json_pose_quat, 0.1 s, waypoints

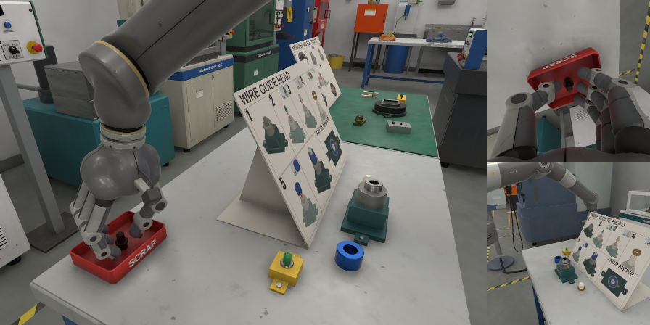R 714 -426 893, 17 -11 -98, 94 31 13, 27, tips 0 -26 176, 30 23 178, 0 24 178, -30 23 178. Base. Camera 671 30 1236, -33 -83 -46, -93 37 0
{"arm": {"position": [0.714, -0.426, 0.893], "rotation": [0.103, 0.586, 0.803, 0.007], "gripper": 0.027, "thumb": [0.000, -0.026, 0.176], "index": [0.030, 0.023, 0.178], "middle": [0.000, 0.024, 0.178], "ring": [-0.030, 0.023, 0.178]}, "base": [0.000, 0.000, 0.000]}

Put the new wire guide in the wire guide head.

{"arm": {"position": [0.713, -0.423, 0.911], "rotation": [0.101, 0.584, 0.806, 0.007], "gripper": 0.026, "thumb": [0.000, -0.026, 0.175], "index": [0.030, 0.024, 0.178], "middle": [0.000, 0.025, 0.179], "ring": [-0.030, 0.024, 0.178]}, "base": [0.000, 0.000, -0.001]}
